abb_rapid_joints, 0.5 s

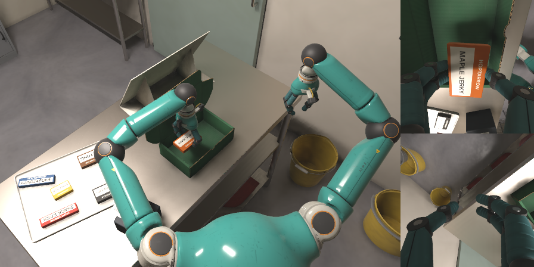R joints 146 83 -83 90 115 -115 -45, 479 -303 256, 1 -4 -100, 3 100 -4, 28, tips 0 -23 146, 12 22 147, -12 22 147. L joints 124 53 -65 92 103 -104 104, 514 86 125, -1 0 -100, -82 -57 1, 54, tips 0 36 145, 12 -35 146, -12 -36 146. Torso joints 362. Base. Camera -256 178 1158, 60 -11 -79, -18 -98 0
T_ROB_R: MoveAbsJ [146.5,82.7,-82.7,89.9,115.1,-114.6,-45.3], vmax, fine, tool0;
T_ROB_R: g_MoveTo 27.7;
T_ROB_R: Set_thumb [0.0,-22.7,145.6];
T_ROB_R: Set_index [11.5,21.8,146.9];
T_ROB_R: Set_middle [-11.5,22.2,146.9];
T_ROB_L: MoveAbsJ [123.6,53.0,-64.9,92.0,103.3,-104.2,103.9], vmax, fine, tool0;
T_ROB_L: g_MoveTo 54.1;
T_ROB_L: Set_thumb [0.0,35.8,145.4];
T_ROB_L: Set_index [11.5,-35.4,146.3];
T_ROB_L: Set_middle [-11.5,-35.5,146.5];
Set_torso [362.1];
Set_base [0.0,0.0,0.0];

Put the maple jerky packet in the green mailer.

T_ROB_R: MoveAbsJ [146.5,82.6,-82.6,89.9,115.2,-114.6,-45.2], vmax, fine, tool0;
T_ROB_R: g_MoveTo 27.9;
T_ROB_R: Set_thumb [0.0,-22.8,145.5];
T_ROB_R: Set_index [11.5,21.7,146.9];
T_ROB_R: Set_middle [-11.5,22.6,147.0];
T_ROB_L: MoveAbsJ [125.6,33.1,-68.9,62.8,95.1,-101.2,95.4], vmax, fine, tool0;
T_ROB_L: g_MoveTo 39.5;
T_ROB_L: Set_thumb [0.0,19.6,142.4];
T_ROB_L: Set_index [11.5,-22.5,144.3];
T_ROB_L: Set_middle [-11.5,-22.6,144.4];
Set_base [0.0,-0.2,0.0];
